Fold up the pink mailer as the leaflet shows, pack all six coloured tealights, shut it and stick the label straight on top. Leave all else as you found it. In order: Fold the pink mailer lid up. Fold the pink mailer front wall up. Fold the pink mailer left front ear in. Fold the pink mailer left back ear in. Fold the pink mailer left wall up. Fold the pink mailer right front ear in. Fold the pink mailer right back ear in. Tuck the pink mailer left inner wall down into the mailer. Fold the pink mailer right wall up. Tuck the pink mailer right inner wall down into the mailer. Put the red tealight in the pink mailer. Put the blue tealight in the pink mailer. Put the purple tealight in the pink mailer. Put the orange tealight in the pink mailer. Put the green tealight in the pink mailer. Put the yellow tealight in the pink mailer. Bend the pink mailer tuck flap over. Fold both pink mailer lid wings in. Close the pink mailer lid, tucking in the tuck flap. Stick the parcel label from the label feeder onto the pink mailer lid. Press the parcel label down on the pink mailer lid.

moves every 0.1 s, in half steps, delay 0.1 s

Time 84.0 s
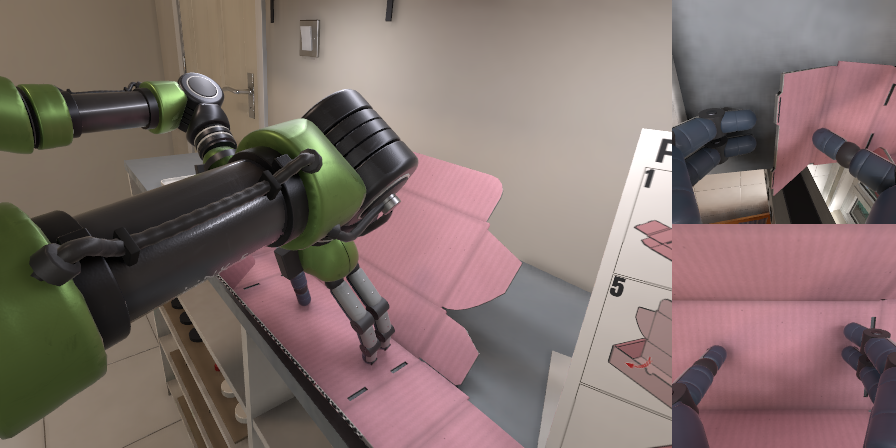C525 R510575340523596517568497427106t500438645i512560646m488561647e456518250 L469577388515597481560476423045t500532629i512470631m488470631e396517346

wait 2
L502498497502500497500t500496501i500505500m500505500
L505496494508500493500
L509494489509500492500t500495500i500505500m500505500
L508494486512500491500t500495500i500505500m500505500
Rm500501499 L510496487512500491500t500495500i500505500m500505500
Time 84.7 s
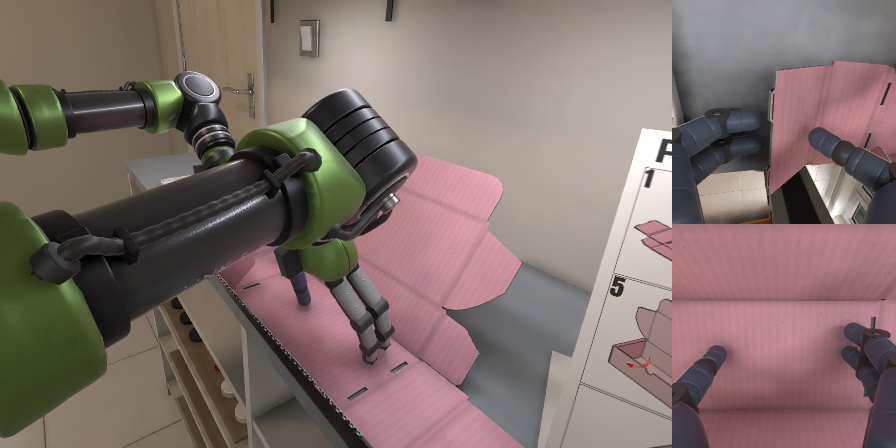C525 R510575340523596517568497427106t500438646i512560646m488561647e456519250 L470576387517597484559477423037t500528630i512474631m488474631e395517344

L510496487513500490500t500495500i500505500m500505500
L510496487513498490500t500495500i500505500m500505500
L509494484513498490500t500495500i500505500m500505500
L511494486510500490500t500495500i500505500m500505500
L509494484510500490500t500495500i500505500m500505500
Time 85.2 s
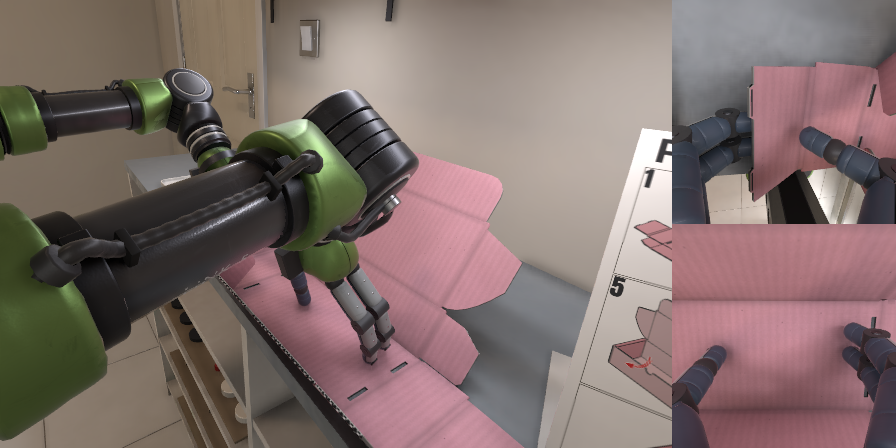C525 R510575340522596517569497427106t500438646i512560646m488561646e456519250 L472575385523597493558480421022t500520630i512481631m488482631e391518339

L510496487510500490500t500495500i500499500m500505500
Rt500498500 L509496489512500491500t500495500m500505500
L506496492t500495500m500505500
Rm500500501 L504498495505500496500t500495500m500500499
Lt500495500
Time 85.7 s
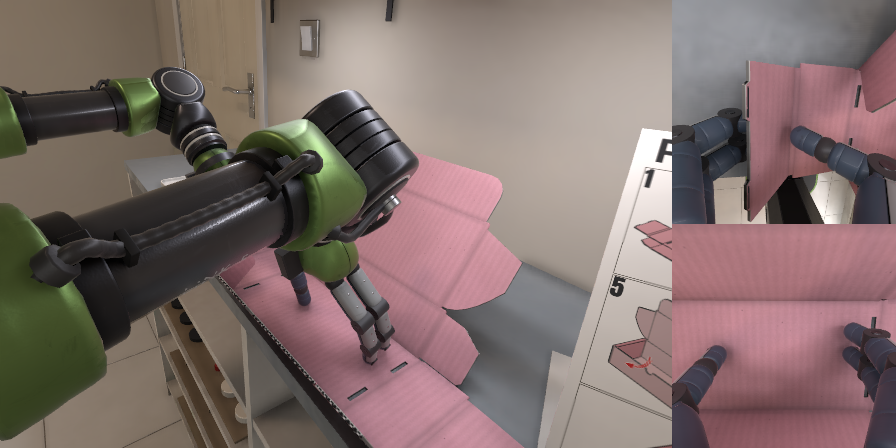C525 R510575340522596517569497427106t500438646i512560646m488561646e456519250 L474574382529596499557482420011t500513630i512482631m488487631e388519335

Rm500499501 Lt500495500
L500500500t500499500i500501500m500501500
Lt500497497i500504498m500504498
Lt500493493i500508496m500509496
Lt500488490i500512494m500512494
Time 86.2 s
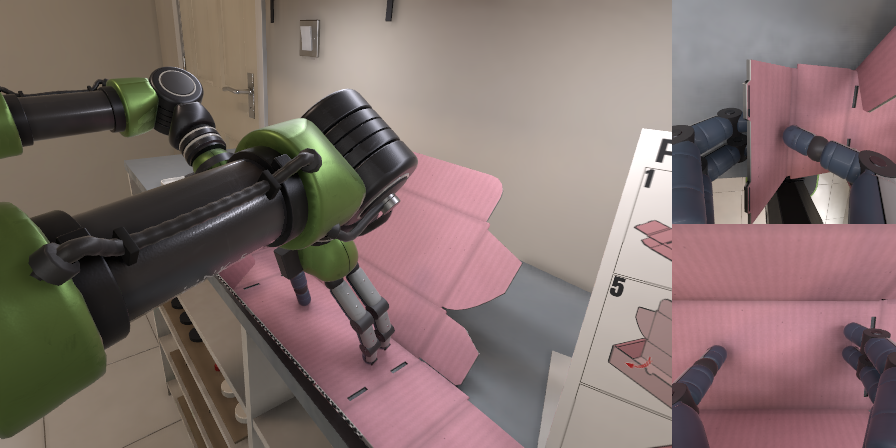C525 R510575340522596517568497427106t500438646i512560646m488561647e456519250 L474574382530596500557483420006t500508629i512482631m488487631e387519335

Rm500499500 Lt500489492i500510495m500511494
Lt500489493i500509496m500511495
hold
hold
Lt500489492i500508496m500511494
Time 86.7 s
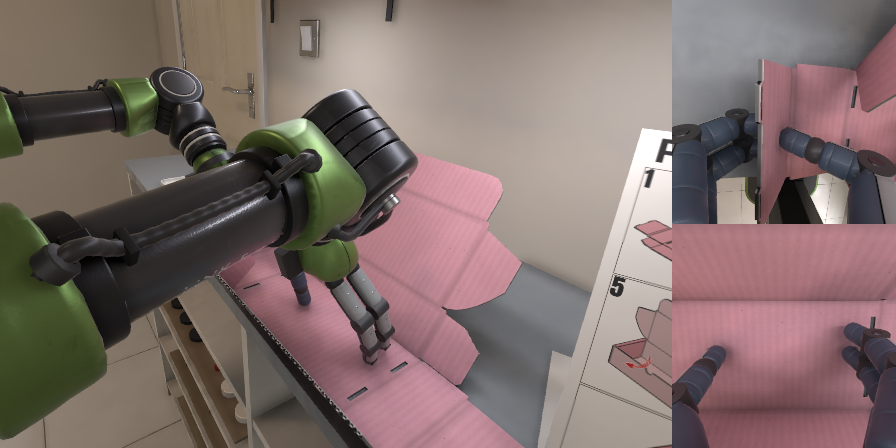C525 R510575340523596517568497427106t500438645i512560646m488561647e456519250 L474574382530596500557483420000t500504626i512488628m488491629e387519335

L501498498508498503500t500488492
L505496494519494512500
L509490489528492516500
L513482487533490516500
L513472487531492512500
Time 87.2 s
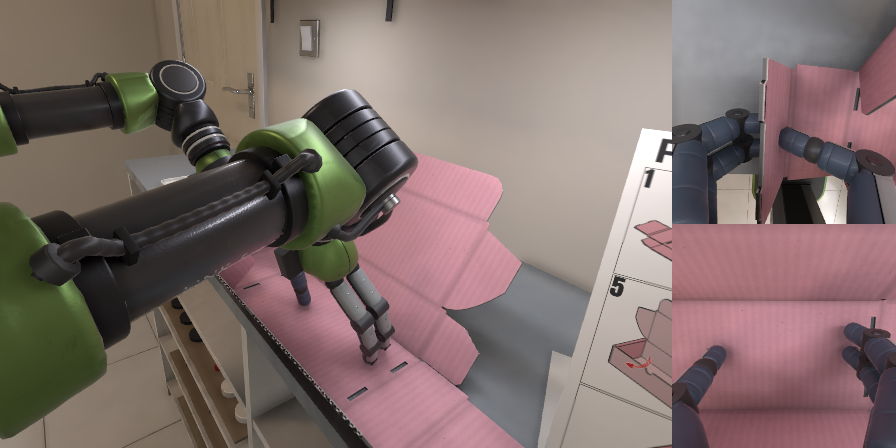C525 R510575340522596517568497427106t500438645i512560646m488561647e456519250 L475574381524597510560494420000t500503626i512488629m488490629e387519333

L512466484529492505500
L513462483526494499500
L515460481524494495500
Rm500498500 L517462478520496493500
L518464476519496492500
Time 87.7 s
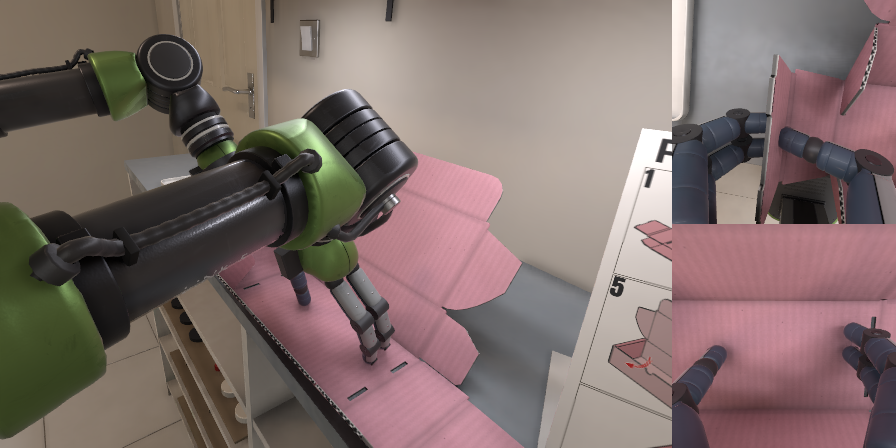C525 R510575340522596517568497427106t500438645i512560646m488561647e456519250 L477567379520594529564510423000t500503626i512488629m488490629e383519330

L519466475517496491500
L521470473517496491500
L523474470514496491500
L524476468516496489500
L526480467516496489500
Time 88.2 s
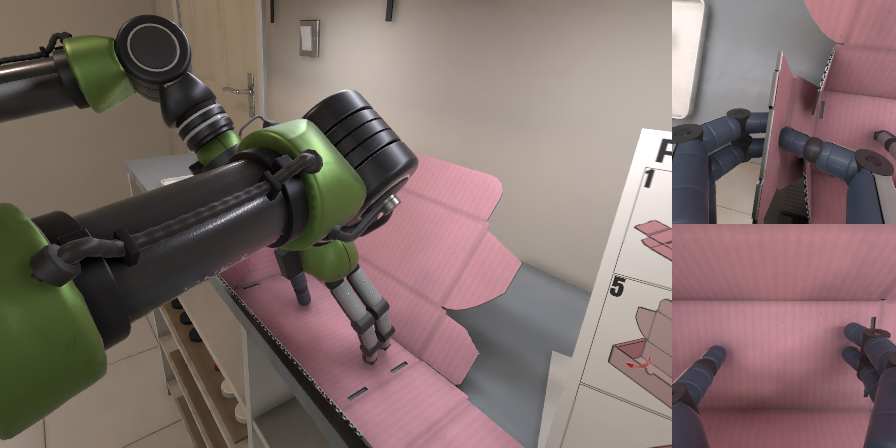C525 R510575340522596517568497427106t500438645i512560646m488561646e456519250 L482561374524589540566516426000t500503626i512488629m488490629e379519328

L526484467514496488500
L522488471512496491500
hold
Rt500499501m500499501 L506492489
hold
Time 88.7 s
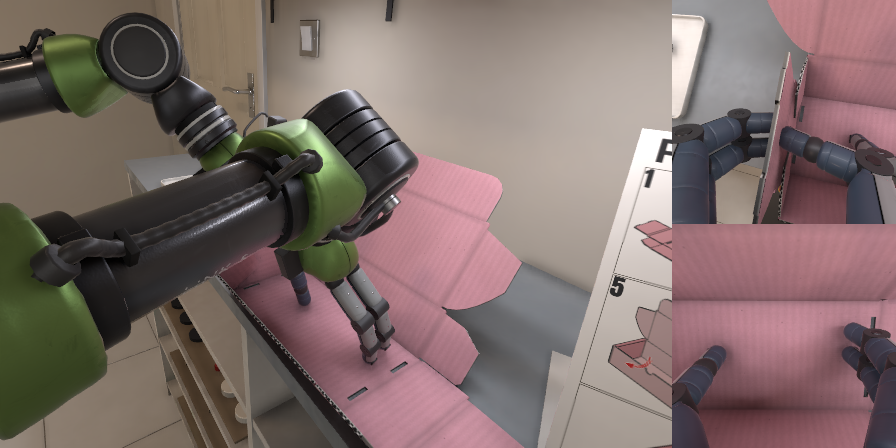C525 R510575340522596517568497427106t500438645i512560646m488561646e456519250 L486558368527584548568519429000t500503627i512489629m488489629e377519328

L495496506496502499500
L483502522487504500500t500488491i500508496m500514493
L472506537478508499500
Rt500499500 L467512543472512497500
L467516543468514496500
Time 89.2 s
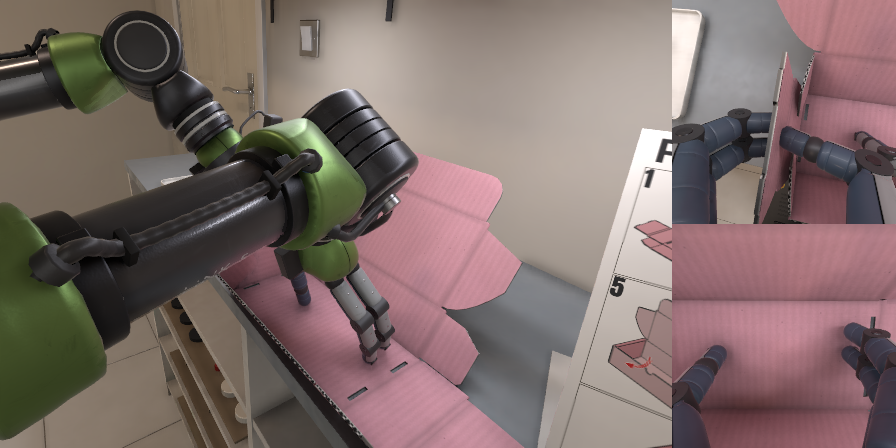C525 R510575340522596517568497427106t500438646i512560646m488561647e456518250 L483559371528587541566513426000t500504627i512489629m488490629e377519328

Rm500499500 L468518541465516493500
L474514533470514493500
Rt500499499
L491502511
hold
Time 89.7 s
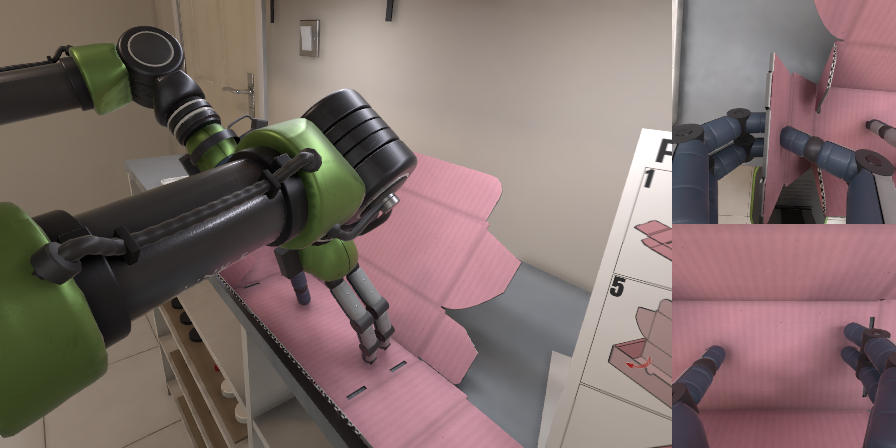C525 R510575340523596517568496427106t500437645i512560646m488560647e456519250 L479562377535591521560496420000t500504628i512488629m488491630e380519328

hold
Rt500501501
Rm500501500
R496510495t500502501
R496496495t500502501
R495482496t500503502m500502500
R497466498m500501500
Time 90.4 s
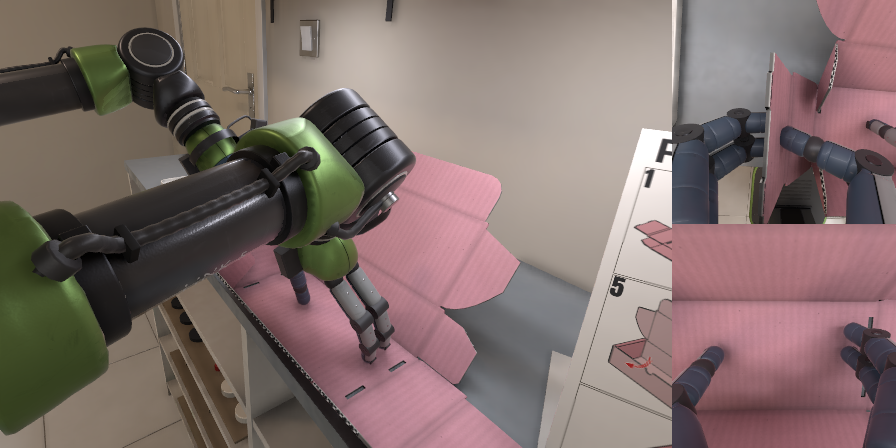C525 R510575340523596516568496427108t500435645i512560646m488560647e456519250 L479562378535591521560495420000t500504628i512488629m488491630e380519328

R494462505 L494498505
R490468520t500501500 L488500519
R483480535t500499499 L486500535498502499500
R482486544500502500500 L483500545
R479490550 L481502551500502500500
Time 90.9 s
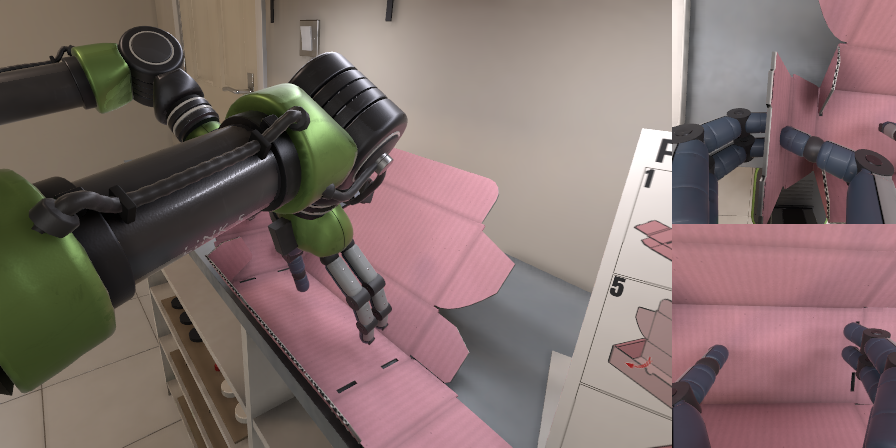C525 R508569343524596514568493427105t500439646i512560646m488561647e456518252 L477562380535591521559495420000t500504627i512488629m488491630e381519328

R480490550500502500500 L481502551
R478490549 L480500550
R478488546 L480500550
R478488546500502500500 L481498548500502500500
R479490547 L481500548
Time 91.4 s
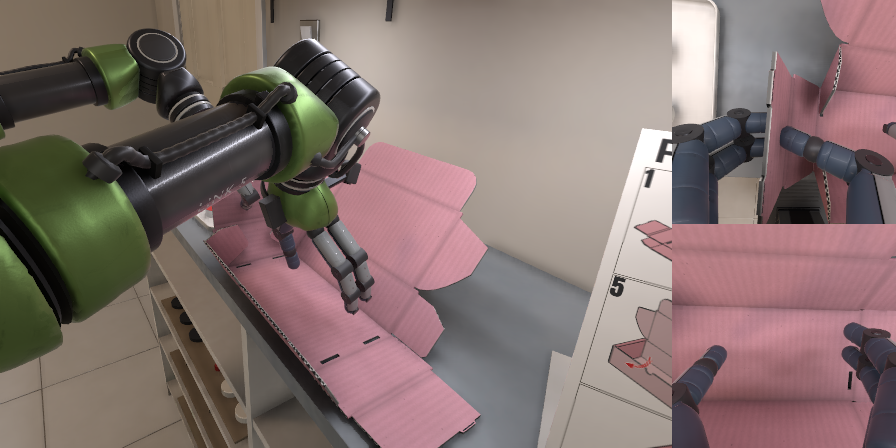C525 R504567352525596513567493426106t500438646i512560646m488561647e458517258 L474562391536591520558495419000t500504627i512488629m488491630e384519331

R483490542 L486498542
R488494526 L489498527
L494498511502500501500
L498498503
L498498499
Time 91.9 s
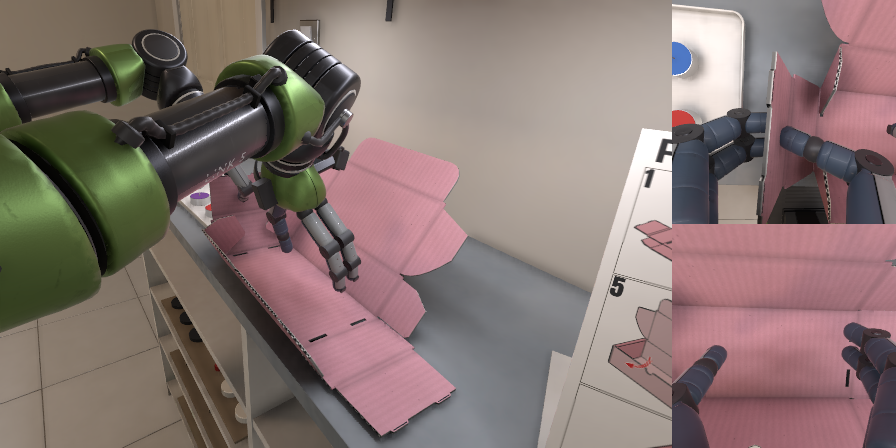C525 R501566360525596513567493426106t500438646i512560646m488561647e460516262 L471562398536591519558494419000t500504627i512488629m488491630e387519335

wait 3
Lt500487489i500508496
L500498497
hold
hold
Lt500493495i500504498m500507496
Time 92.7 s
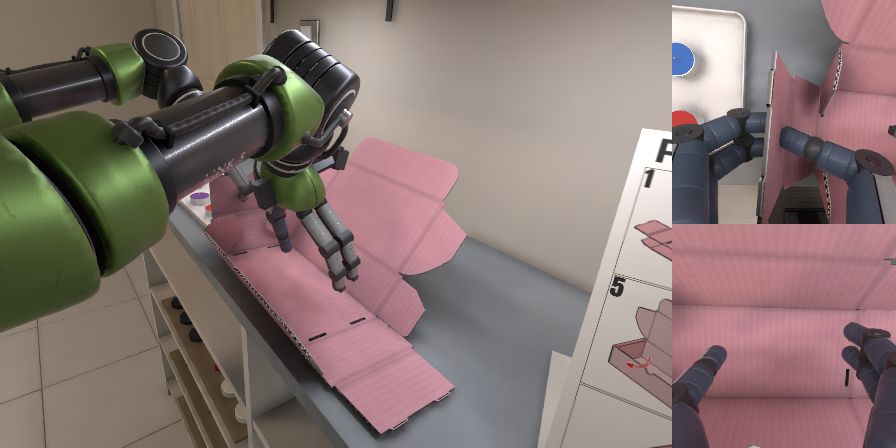C525 R501566360525596513567493426106t500438646i512560646m488561647e460516262 L471562398535591520558495419000t500504627i512488629m488491630e387519335

L500498497t500500501i500501500m500501500
Lt500502500i500499500m500499500
Lt500503500i500498500m500498500
Lt500503499i500496500m500497500
Lt500511500i500492500m500492500
Lt500519501i500484500m500484500
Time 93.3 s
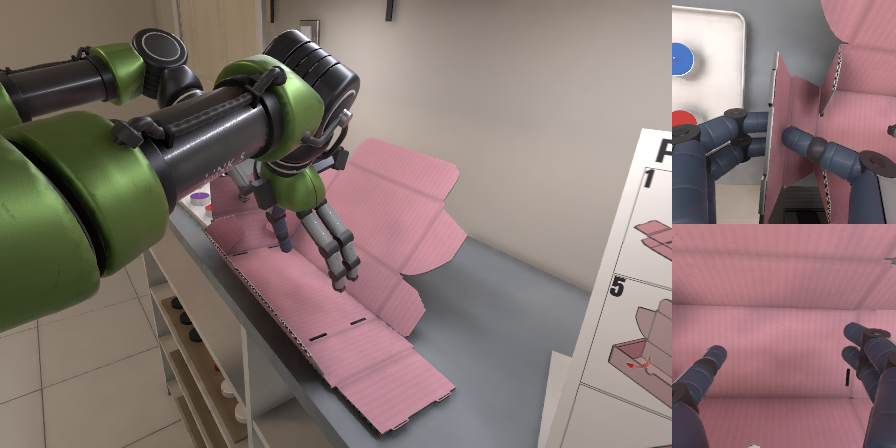C525 R501566360525596513567493426106t500438646i512560646m488561647e460516262 L471562398535591520558495419003t500507628i512486630m488488630e387519335

Lt500521502i500483503m500482500
Lt500515501i500489500m500487500
Li500497500m500494500
Li500500499
hold
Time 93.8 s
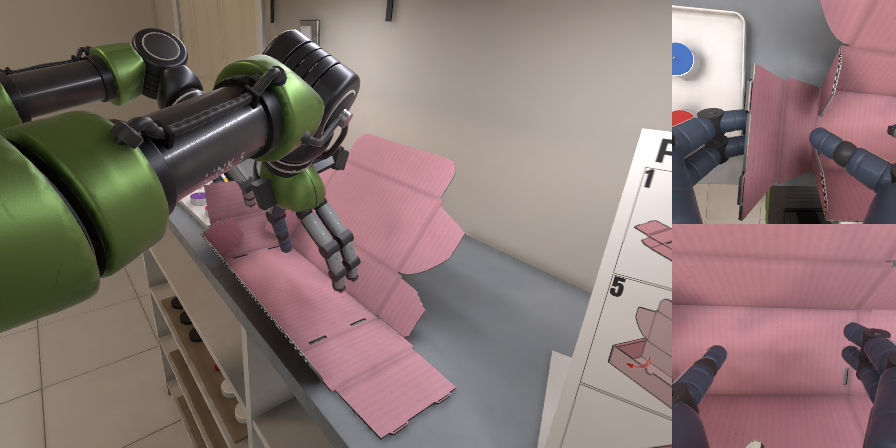C525 R501566360525596513567493426106t500438646i512560646m488561647e460516262 L471562398535591520558495419044t500530629i512469631m488470631e387519335

Lt500501500
hold
L497490500
L494478505
L491464508
L489456511
L482446517
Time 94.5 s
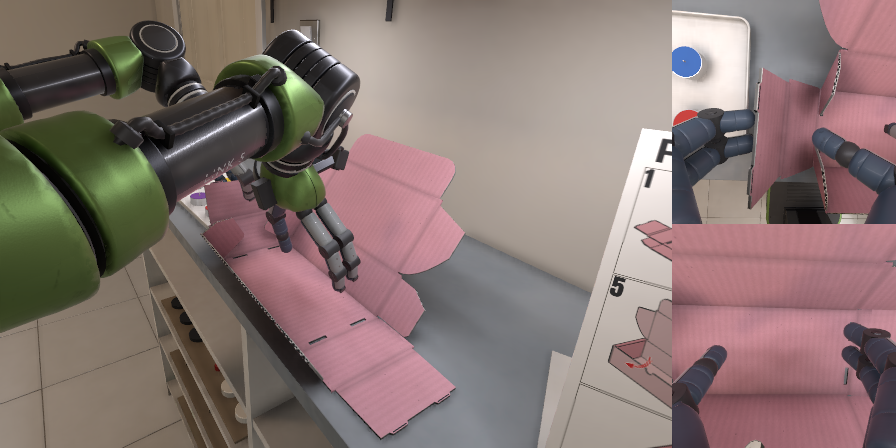C525 R501566360525596513567493426106t500438646i512560646m488561647e460516262 L471559399535591520558495419045t500532629i512469631m488470631e387519335

L471438525
L467440527
hold
hold
L496492502
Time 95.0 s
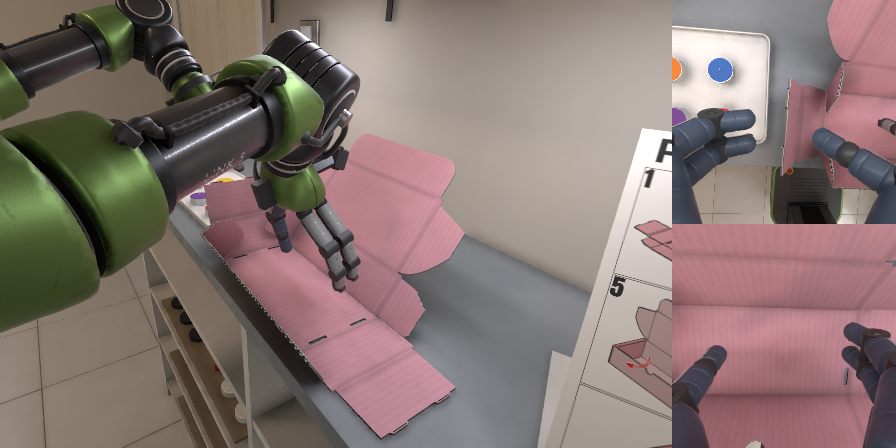C525 R501566360525596513567493426106t500438646i512560646m488561647e460516262 L466549404536591520558495419045t500532629i512469631m488470631e388519337

hold
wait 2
Lt500502502i500498502m500498502
Lt500512511i500489510m500489510
Lt500527517i500474516m500473516
Lt500536513i500468513m500468513
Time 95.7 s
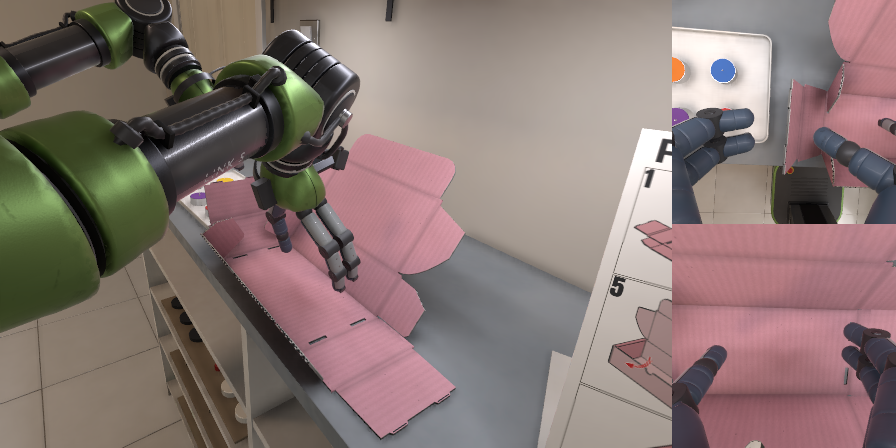C525 R501566360525596513567493426106t500438646i512560646m488561647e460516262 L466549404535591520558495419052t500535633i512466634m488466634e388519338

Lt500530506i500473507m500473507
hold
Lt500507499i500491499m500490499
Li500495499
hold
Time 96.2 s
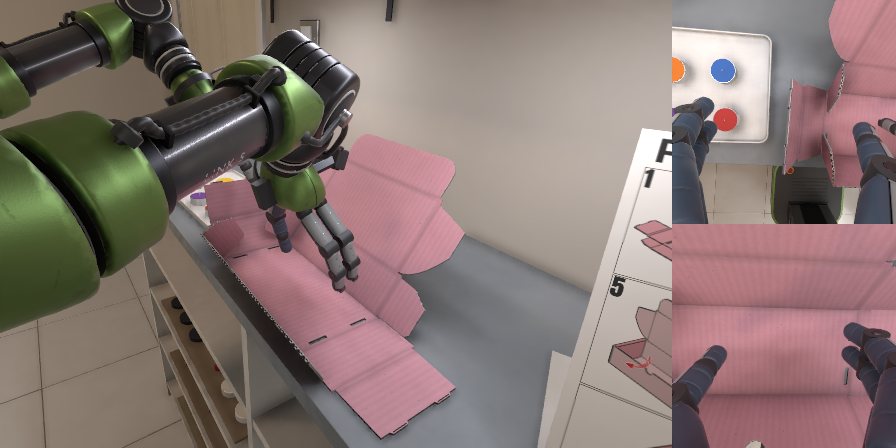C525 R501566360525596513567493426106t500438646i512560646m488561647e460516262 L466549404535591520558495419126t500574646i512429648m488429648e388519338

R495492476501502498500 L513494480502502501500t500492500i500508500m500508500
R487480437504504495500 L536488450505506504500t500488500i500512500m500512500
R479468399503506492500 L559484419509508504500t500489500i500511500m500511500
R475460375504508491500 L573480402512510507500t500494501i500503501m500504501
R474458367504508491500 L575492399512510507500t500499500i500501500m500501500
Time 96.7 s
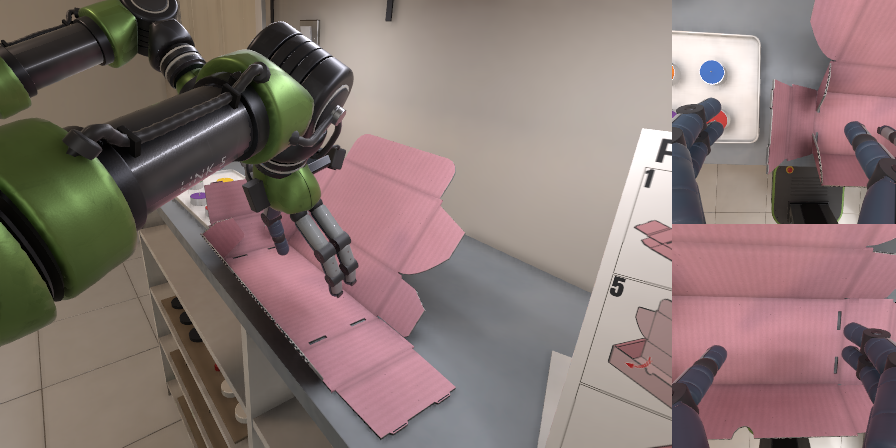C525 R500564353527595514565493425106t500438646i512560646m488561647e456518255 L470548399534592521556498417109t500564646i512438647m488438647e388519336

R473458364503508492500 L569516404511508506500t500493501i500506501m500506501
R475458365503508492500 L562548416508506503500t500482501i500514501m500514501
R474458367503510492500 L552574426506504502500t500501499i500500499m500499499
R477466372503510492500 L547592432504504501500
R486480381503510492500 L544600436
